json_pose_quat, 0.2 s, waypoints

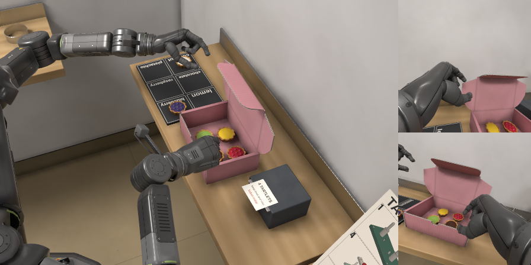R 563 -56 105, 41 46 -79, 90 -8 43, 18, tips 15 24 124, 15 70 125, 6 42 71, -10 41 64, -22 40 56. L 645 179 204, 52 -74 -43, -77 -18 -62, 19, tips 15 -23 124, 15 -71 125, 7 -44 74, -10 -40 66, -22 -39 59. Base. Camera 252 -736 985, 27 62 -74, 92 -39 1
{"right": {"position": [0.563, -0.056, 0.105], "rotation": [0.013, -0.659, -0.678, -0.327], "gripper": 0.018, "thumb": [0.015, 0.024, 0.124], "index": [0.015, 0.070, 0.125], "middle": [0.006, 0.042, 0.071], "ring": [-0.010, 0.041, 0.064], "little": [-0.022, 0.040, 0.056]}, "left": {"position": [0.645, 0.179, 0.204], "rotation": [0.056, 0.554, -0.639, 0.531], "gripper": 0.019, "thumb": [0.015, -0.023, 0.124], "index": [0.015, -0.071, 0.125], "middle": [0.007, -0.044, 0.074], "ring": [-0.010, -0.040, 0.066], "little": [-0.022, -0.039, 0.059]}, "base": [0.000, 0.000, 0.000]}

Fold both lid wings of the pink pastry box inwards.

{"right": {"position": [0.573, -0.087, 0.119], "rotation": [0.077, -0.677, -0.638, -0.359], "thumb": [0.015, 0.023, 0.124], "middle": [0.006, 0.043, 0.073], "ring": [-0.010, 0.041, 0.065], "little": [-0.022, 0.040, 0.058]}, "left": {"position": [0.655, 0.190, 0.203], "rotation": [0.123, 0.596, -0.607, 0.511], "middle": [0.006, -0.043, 0.073], "ring": [-0.010, -0.041, 0.066], "little": [-0.021, -0.039, 0.059]}}
